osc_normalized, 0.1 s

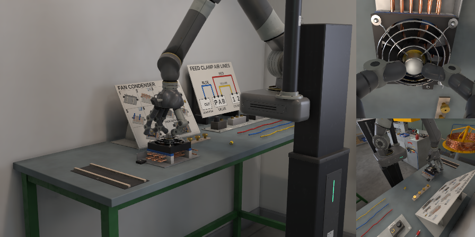R 354 338 103, 2 1 -100, 99 10 2, 19, tips 0 -24 158, 30 95 176, 0 18 161, -30 102 174. Base. Camera -866 1416 466, 72 -67 -18, -68 -73 0

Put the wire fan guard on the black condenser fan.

[0.000, 0.000, 0.000, 0.000, 0.000, 0.000, 0.94, 0.000, -0.013, 0.013, 0.000, 0.000, 0.000, 0.000, 0.031, 0.019, 0.000, -0.013, 0.013, 0.000, 0.000, 0.000]
